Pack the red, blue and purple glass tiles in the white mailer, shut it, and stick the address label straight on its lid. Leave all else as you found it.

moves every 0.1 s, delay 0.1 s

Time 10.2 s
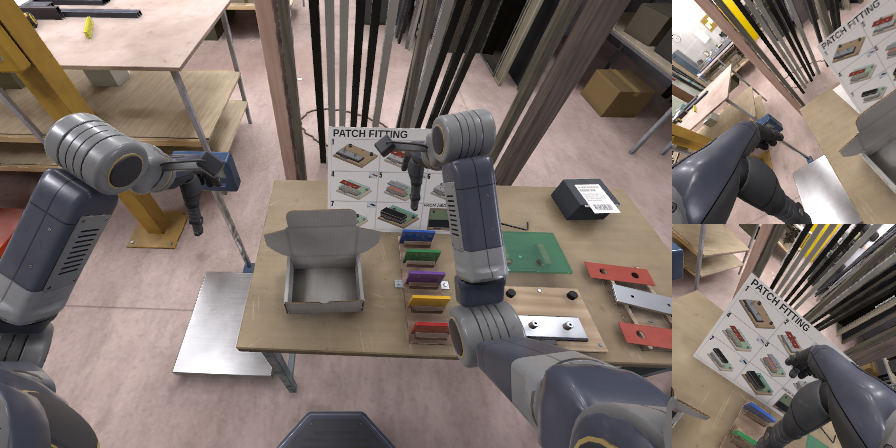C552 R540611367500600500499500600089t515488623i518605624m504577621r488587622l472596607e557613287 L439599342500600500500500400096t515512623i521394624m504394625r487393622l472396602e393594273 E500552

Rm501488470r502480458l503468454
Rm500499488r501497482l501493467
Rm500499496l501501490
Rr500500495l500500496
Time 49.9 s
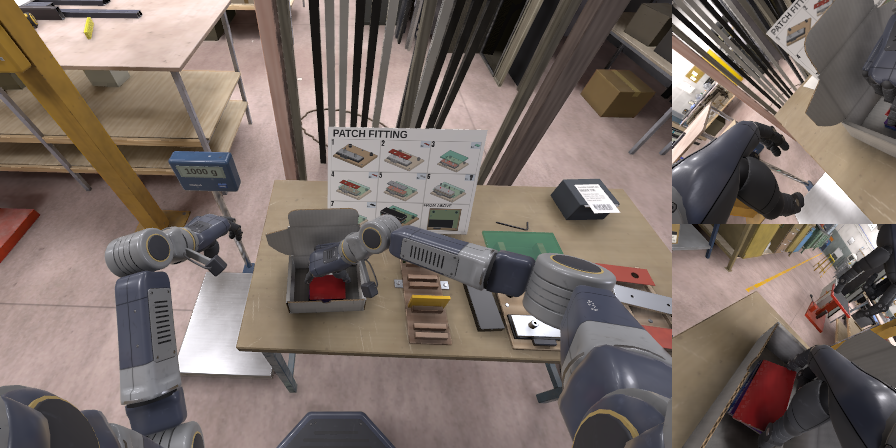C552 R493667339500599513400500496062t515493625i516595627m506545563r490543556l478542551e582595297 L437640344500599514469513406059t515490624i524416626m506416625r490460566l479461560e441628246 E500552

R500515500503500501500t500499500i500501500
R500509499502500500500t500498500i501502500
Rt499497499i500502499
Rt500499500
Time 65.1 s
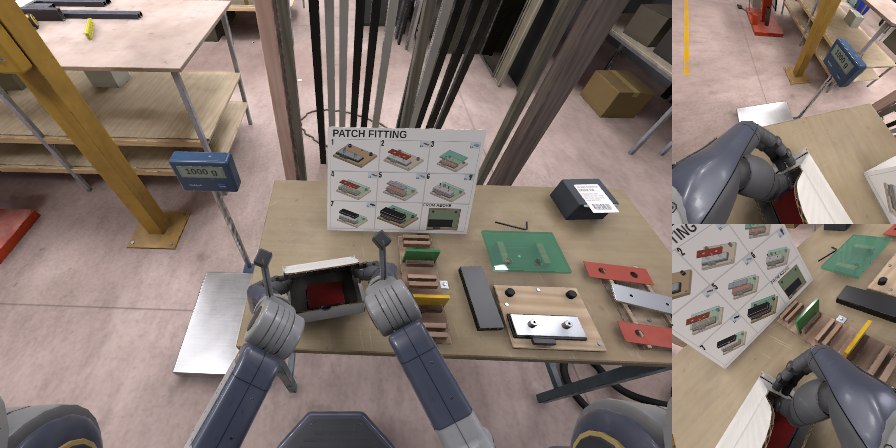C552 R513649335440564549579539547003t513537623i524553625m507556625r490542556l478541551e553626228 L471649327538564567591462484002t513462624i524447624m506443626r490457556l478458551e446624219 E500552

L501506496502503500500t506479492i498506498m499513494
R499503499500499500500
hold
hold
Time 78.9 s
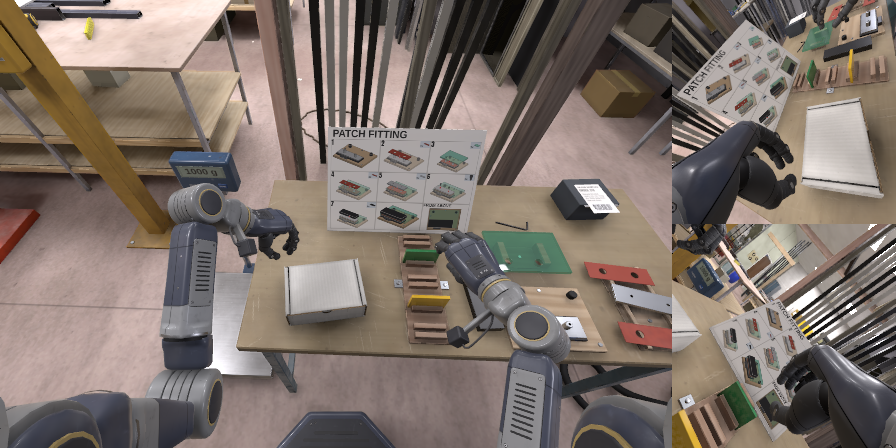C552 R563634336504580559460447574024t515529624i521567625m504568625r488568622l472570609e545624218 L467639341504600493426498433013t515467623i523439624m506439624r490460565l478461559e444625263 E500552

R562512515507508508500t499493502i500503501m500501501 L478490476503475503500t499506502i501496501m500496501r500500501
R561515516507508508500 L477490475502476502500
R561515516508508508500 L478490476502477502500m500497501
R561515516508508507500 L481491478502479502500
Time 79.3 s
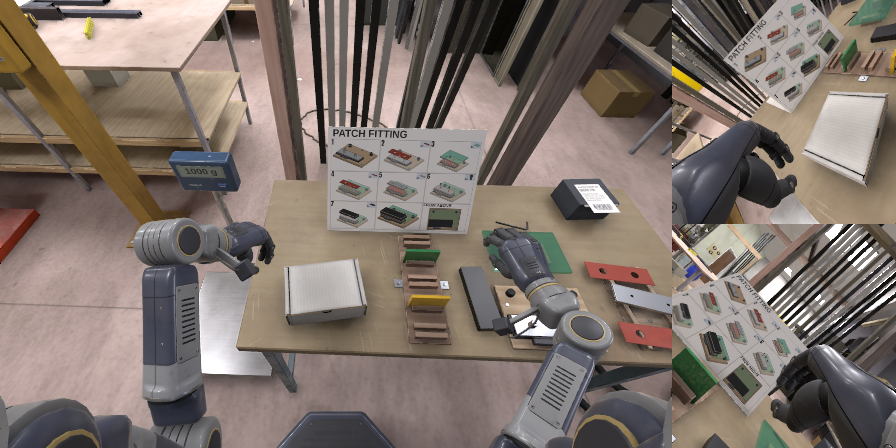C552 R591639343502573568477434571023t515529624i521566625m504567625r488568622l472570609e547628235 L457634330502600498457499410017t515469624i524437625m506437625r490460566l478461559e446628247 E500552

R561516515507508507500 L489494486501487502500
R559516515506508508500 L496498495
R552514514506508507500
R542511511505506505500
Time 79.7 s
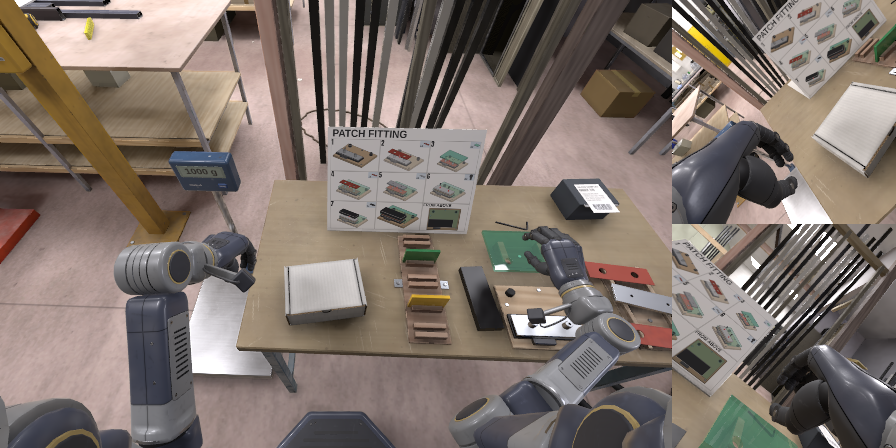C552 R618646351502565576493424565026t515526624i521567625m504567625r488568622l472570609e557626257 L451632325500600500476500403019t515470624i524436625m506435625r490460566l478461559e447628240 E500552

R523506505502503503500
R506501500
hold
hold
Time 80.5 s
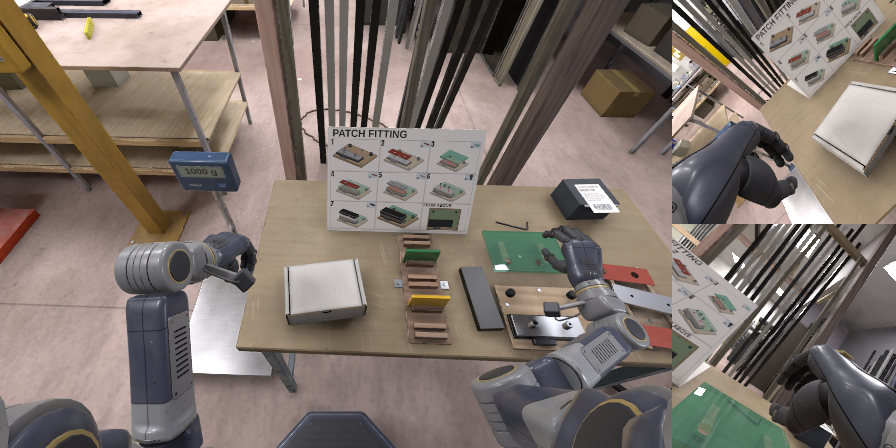C552 R630649354503562579501421562026t515526624i521567625m504567625r488568622l472570609e565623265 L451632324499600500476500403019t515470624i524436625m506435625r490460566l478461559e447628240 E500552

B503480503
B505470504
B507461504
B508454505
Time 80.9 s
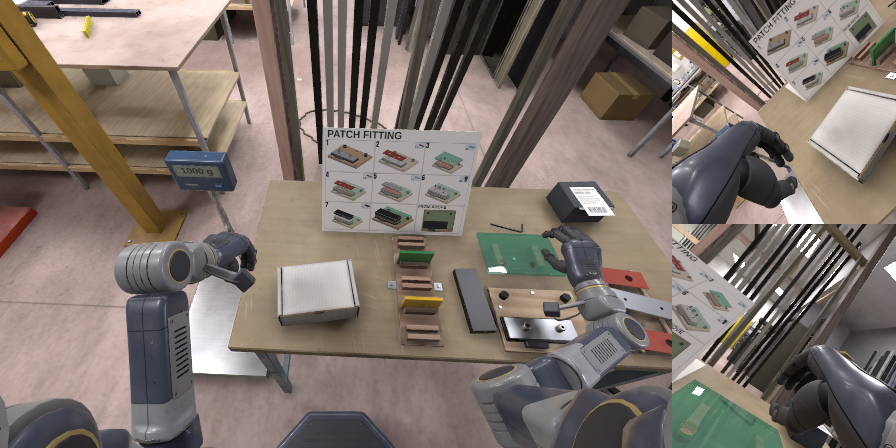C552 R631648354503562579501421562026t515526624i521567625m504567625r488568622l472570609e567623266 L452632325500600500476500403019t515470624i524436625m506435625r490460566l478461559e449628240 E500552

B508448506
B509443507
B509441507
B509441507
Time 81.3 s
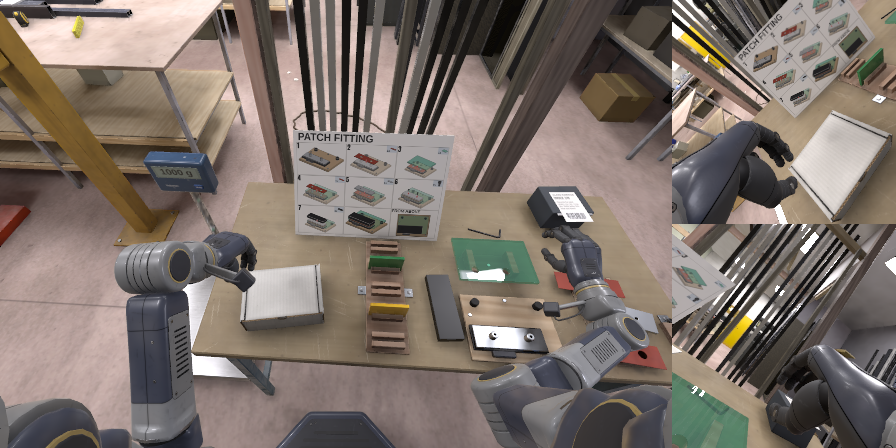C552 R630649354503562579501421562026t515526624i521567625m504567625r488568622l472570609e565623265 L452632324500600500476500403019t515470624i524436625m506435625r490460566l478461559e447628240 E500552

B509442507
B509445506
B508450506
B507457505
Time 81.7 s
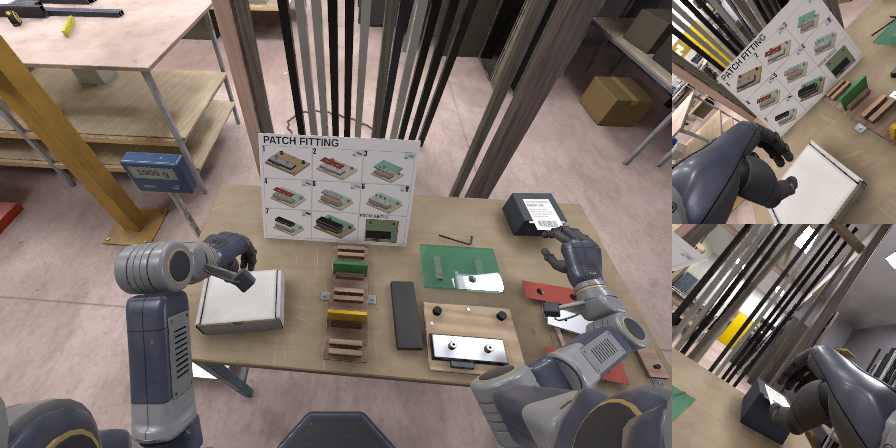C552 R630649354503562579501421562026t515526624i521567625m504567625r488568622l472570609e564623265 L451632324499600500476500403019t515470624i524436625m506435625r490460566l478461559e446628240 E500552

B506465504
B504474503
B503484502
B501493501
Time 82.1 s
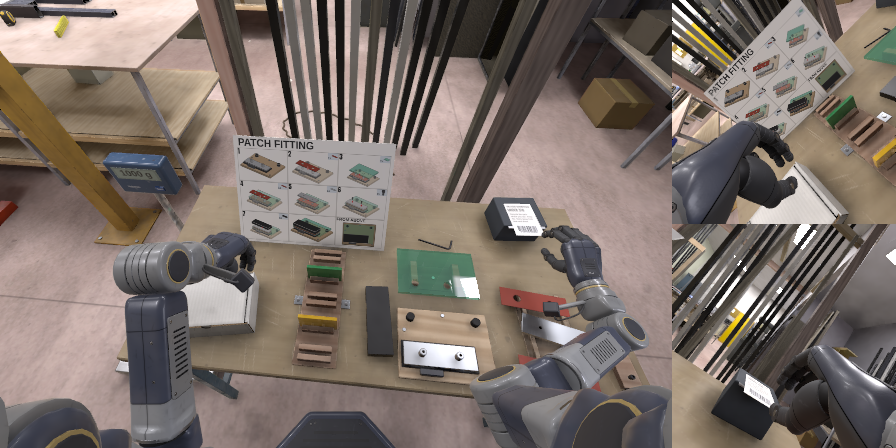C552 R629649354503562579501421562026t515526624i521567625m504567625r488568622l472570609e563623265 L451632324499600500476500403019t515470624i524436625m506435625r490460566l478461559e446628239 E500552

hold
hold
hold
hold
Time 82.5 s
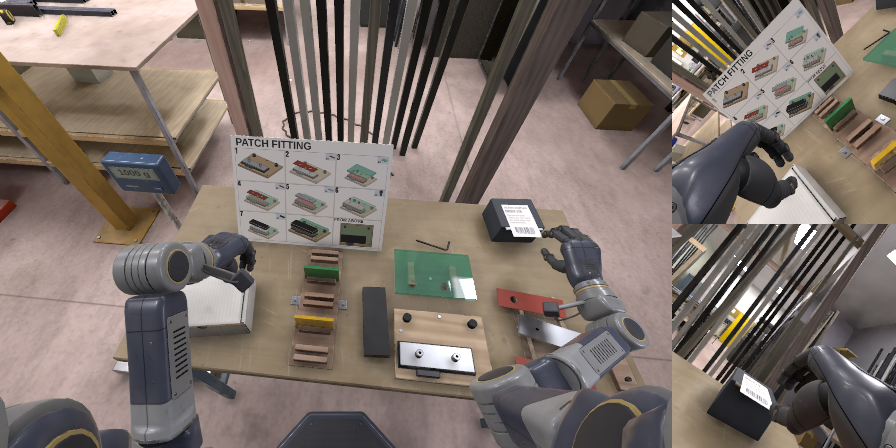C552 R630649354503562579501421562026t515526624i521567625m504567625r488568622l472570609e565623265 L451632324500600500476500403019t515470624i524436625m506435625r490460566l478461559e447628240 E500552

hold
hold
hold
hold
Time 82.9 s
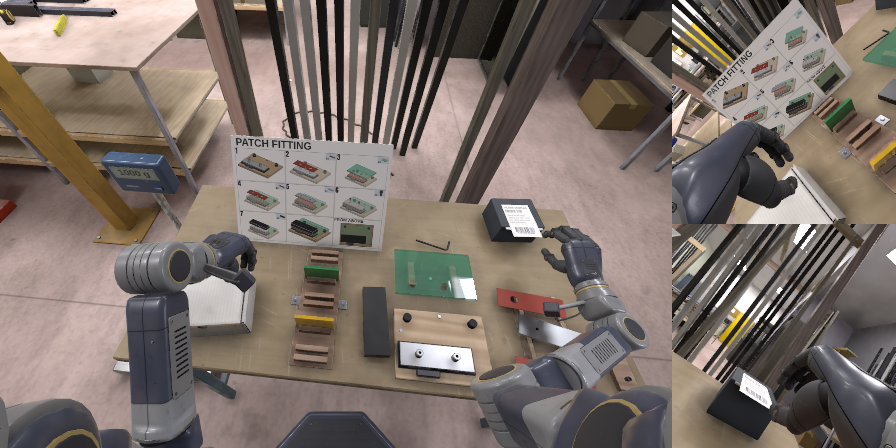C552 R630649354503562579501421562026t515526624i521567625m504567625r488568622l472570609e565623265 L451632324499600500476500403019t515470624i524436625m506435625r490460566l478461559e447628240 E500552

R497507505
R496517512
R497519517500501501500
R498517518
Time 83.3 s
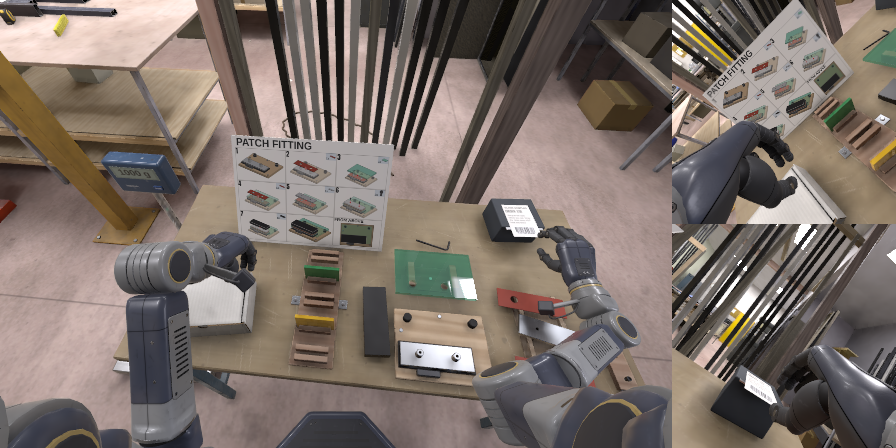C552 R629653357503562579501421562026t515526624i521567625m504567625r488568622l472570609e566623267 L452632324499600500476500403019t515470624i524436625m506435625r490460566l478461559e447628240 E500552

R498511517
R499505515t500504500i500496500m500496500r500496500l500496500
R499501514t500505500m500495500r500495500l500495500
R499500512t500505500i500495500m500495500r500495500l500495500
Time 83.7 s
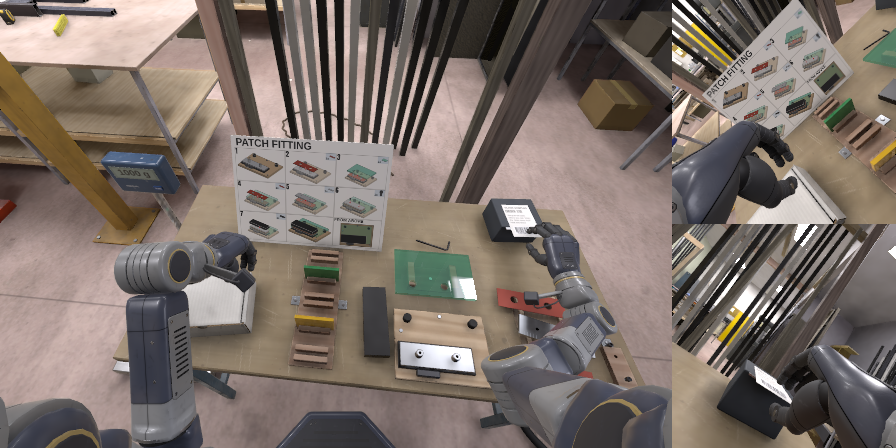C552 R629658365503562579502421562025t515527624i521567625m504567625r488567622l472569609e570620272 L451632324499600500476500403019t515470624i524436625m506435625r490460566l478461559e447628240 E500552

R499500506t500504500i500495500m500495500r500495500l500495500
R500499501t500504500i500495500m500495500r500495500l500495500
Rt500504500i500495500m500495500r500495500l500495500
Rt500504500i500495500m500495500r500495500l500495500
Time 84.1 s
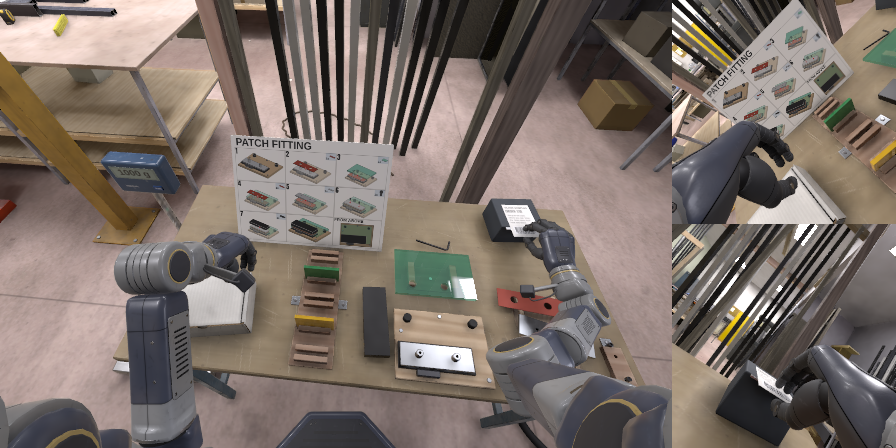C552 R629659368503562579502421562013t515532624i521560625m504560626r488560622l472562609e572618274 L451632324499600500476500403019t515470624i524436625m506435625r490460566l478461559e447628240 E500552

Rt500504500i500495500m500495500r500495500l500495500
Rt500504500i500495500m500495500r500495500l500495500
Rt500505500i500494500m500495500r500495500l501495500
Rt500503499i500498499m500499499r500494500l501494500
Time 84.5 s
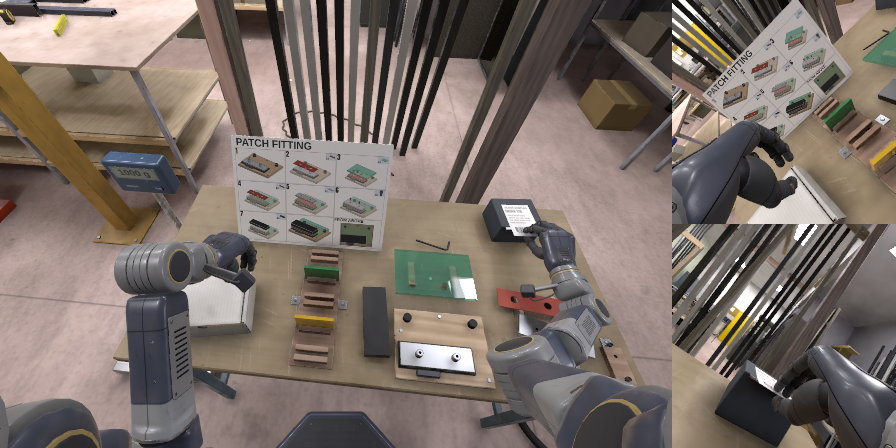C552 R629659368503562579502421562004t515536625i521555626m504555626r488554622l472556609e572618274 L451632324499600500476500403019t515470624i524436625m506435625r490460566l478461559e447628240 E500552

Rt501509497i500496498m500498498
Rt502516494i500494497m500496497
R499497499t502518493i499492497r500497499
R499495498i499492497m500495498r500496498l500499500
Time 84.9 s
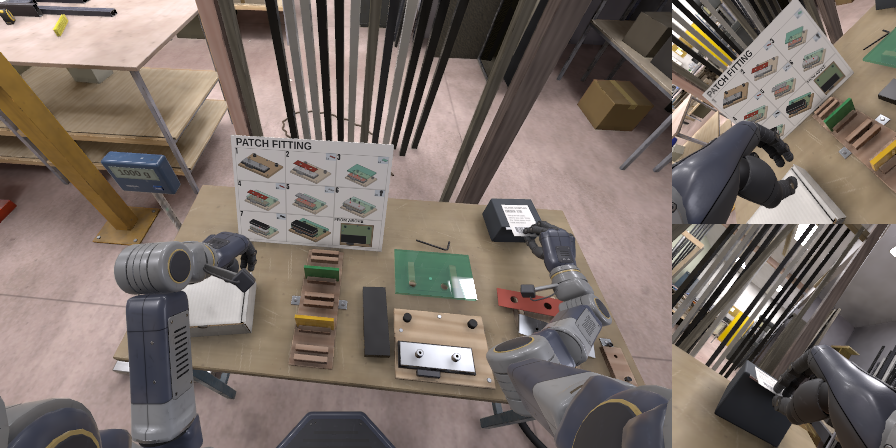C552 R629658368503562579502421562001t515538624i521553625m504554625r487550622l473551609e572618274 L451632324499600500476500403019t515470624i524436625m506435625r490460566l478461559e447628240 E500552

R499490497r501495498
R499484496m500495498r501494497
R499477495i500491496
R499472495t502512496i499490496r501497499
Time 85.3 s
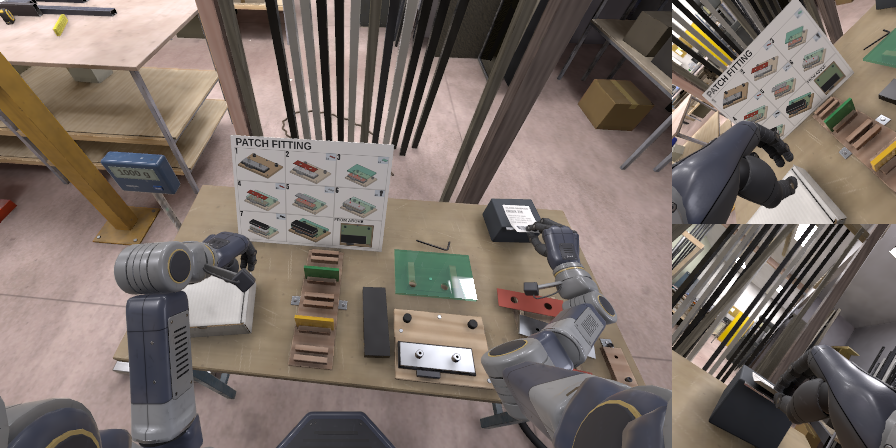C552 R629654368503562579502421562000t515542623i521553625m504553625r488548622l473550609e569619272 L451632324499600500476500403019t515470624i524436625m506435625r490460566l478461559e447628239 E500552

R499470495
R499469494
R499465492
R497462488501499500500
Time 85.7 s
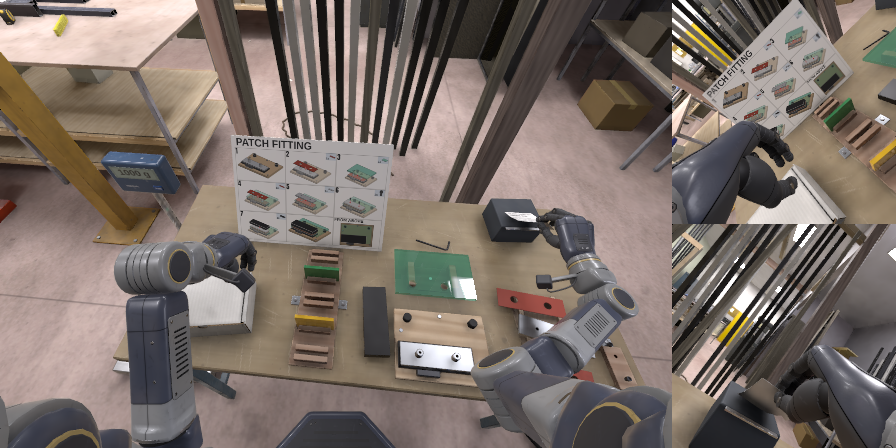C552 R629642366503562578502421562000t515542623i520553625m504553625r488545621l473550609e566621270 L451632324499600500476500403019t515470624i524436625m506435625r490460566l478461559e447628240 E500552

R487464484500497500500
R475470482499494499500
R458481482499490498500
R445491482498486498500
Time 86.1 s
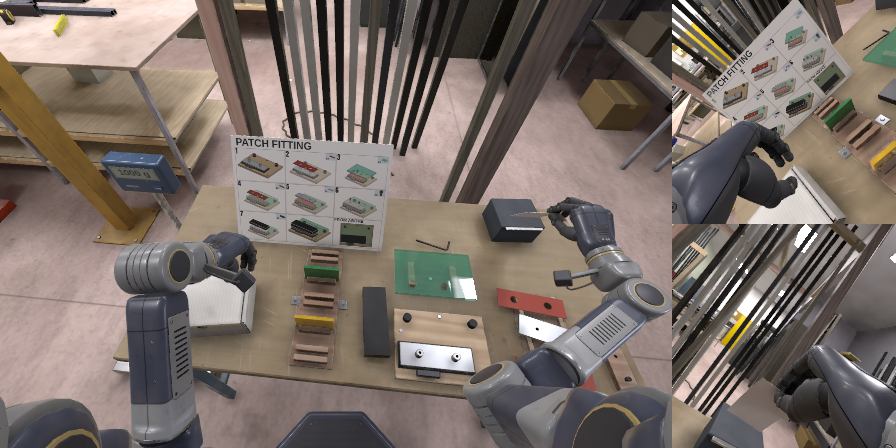C552 R623627360500562578499422562000t515542623i520553625m504553625r489545621l473550609e562624264 L451632324499600500476500403019t515470624i524436625m506435625r490460566l478461559e447628240 E500552

R440497482498484498500
R439499481498484498500t501511496m501494497r499501500 L497500499
R438499481498484497500 L483502498500501500500
R438498482498484497500 L467504497
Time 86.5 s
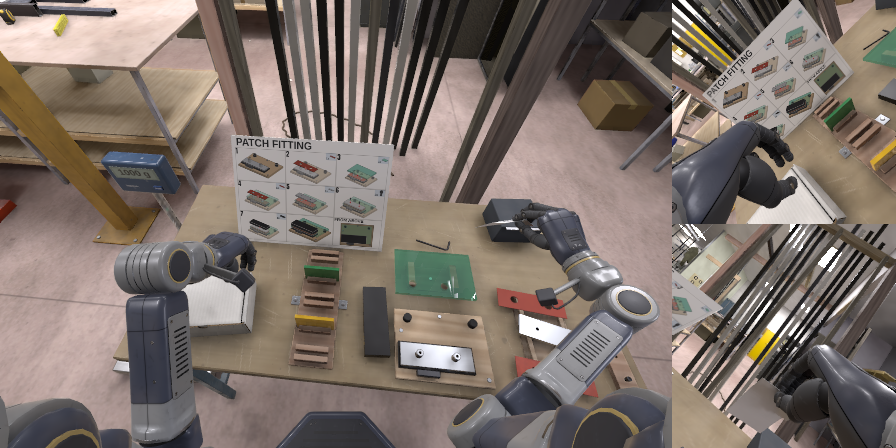C552 R597625352485565574482424563000t515542623i520553625m504553625r488545621l473550609e554627252 L451632324499600500476500403019t515470624i524436625m506435625r490460566l478461559e447628240 E500552

R438499482497484498500 L457506496500502500500
R439499482497485498500 L453506496500503500500
R439499482498485498500 L451506496
R439499482498484498500 L451507496500502500500
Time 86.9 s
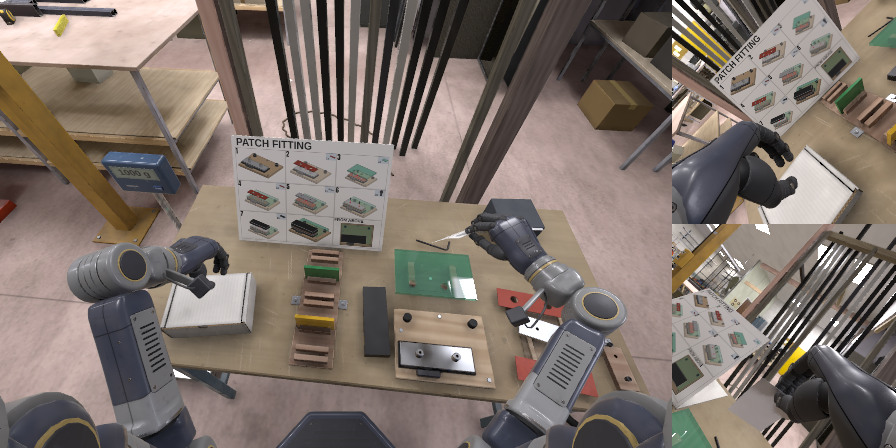C552 R569624344472569566464428560000t515542623i520553625m504552625r488546621l473550609e549628239 L434634323499600500473500404019t515470624i524436625m506435625r490460566l478461559e448628242 E500552

R438499483497484498500 L452507496500503500500
R438499485497484498500 L451506496500502500500
R438500486498484497500 L451506496500502500500
R438500487498485498500 L452506496500502500500
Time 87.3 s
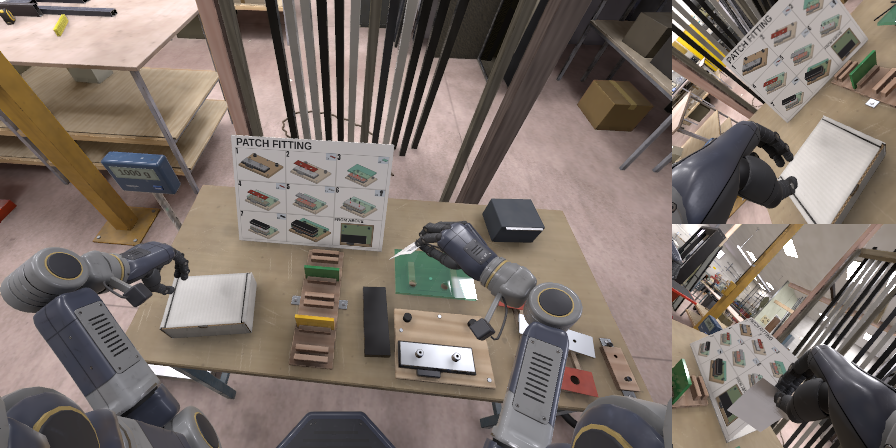C552 R541624336460573555448432552000t515542623i520553625m504552625r488546621l473550609e548627230 L412637322500600500469500405019t515470624i524436625m506435625r490460566l478461559e444627251 E500552

R438501489498486498500 L452506496500502500500
R437502490498486498500 L453506496500503501500
R437502491498487498500 L457506496
R437503493498487498500 L464505497500502500500
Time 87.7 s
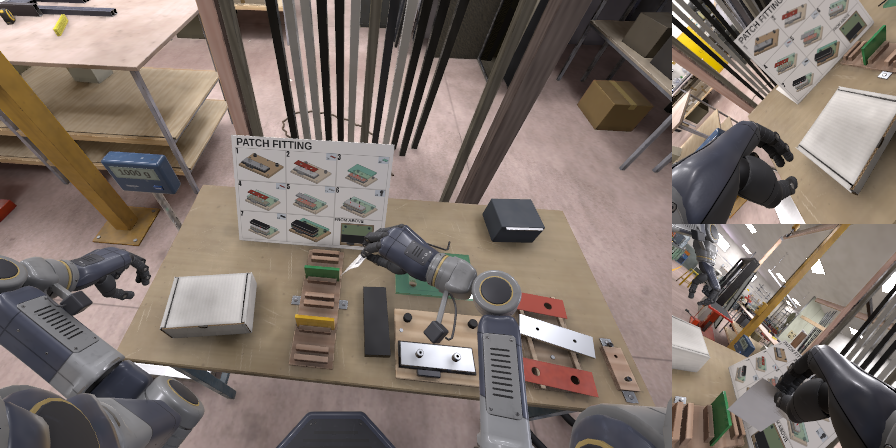C552 R513625331452577543435436541000t515542623i520553625m504552625r488546621l473550609e552627229 L391641320500600500466500406019t515470624i524436625m506435625r490460566l478461559e434624261 E500552

R437504495498487498500 L479502497
R437504496498488498500 L494500498500500501500
R438504496498488499500t500510496i500489495 L501499499
R438504497498487499500
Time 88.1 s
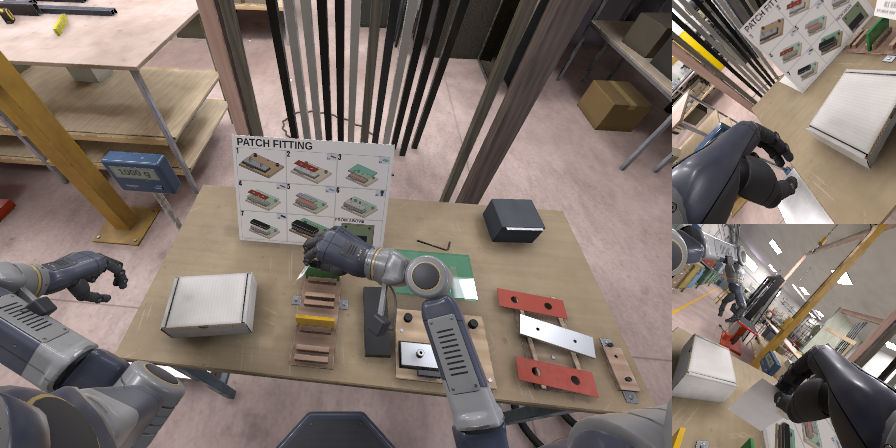C552 R484627328448580530426440530000t515542623i520553625m504552625r488546621l473550609e554628239 L381642319501600500464500407019t515470624i524436625m506435625r490460566l478461559e429622264 E500552

R437504497498487498500
R437504498498488498500
R437504498498488498500
R437503498498488499500
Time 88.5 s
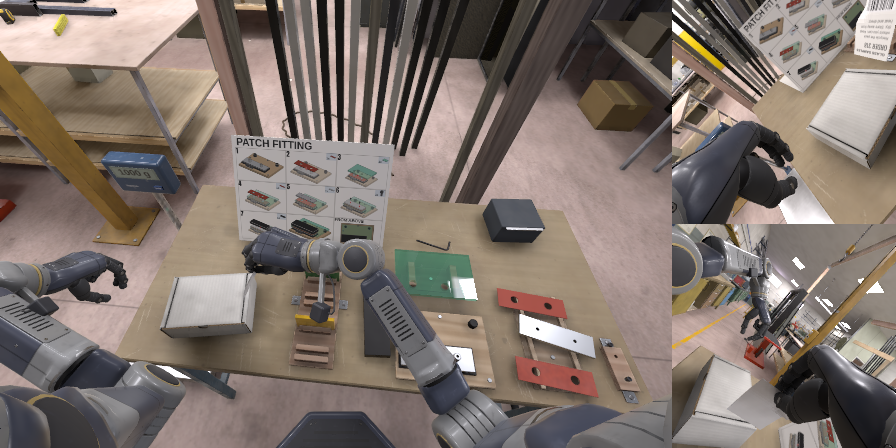C552 R455630326446582516419444516000t515542623i520552625m504552625r488546621l473550609e549626258 L381642319500600500464500407019t515470624i524436625m506435625r490460566l478461559e429622264 E500552

R438503498498488499500
R441503498498489499500
R450502499499491499500
R462501499499492499500
